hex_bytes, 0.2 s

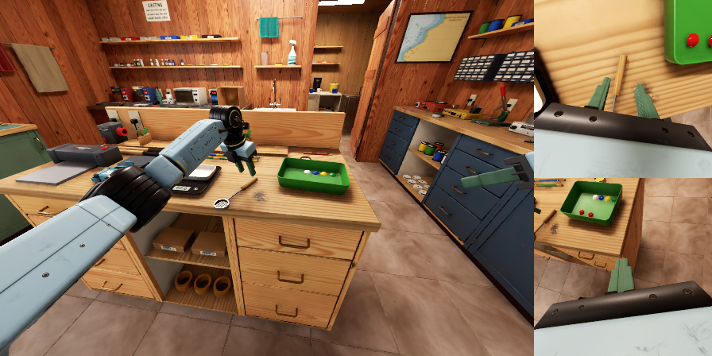R 391 176 289, -18 70 69, 97 1 25, 0. L -73 302 574, 21 94 26, 83 -3 -56, 44. Camera 377, 0 50 86, 100 0 0

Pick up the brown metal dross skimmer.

800800800800800800FF97AC7DE91880D7FF7E89A5
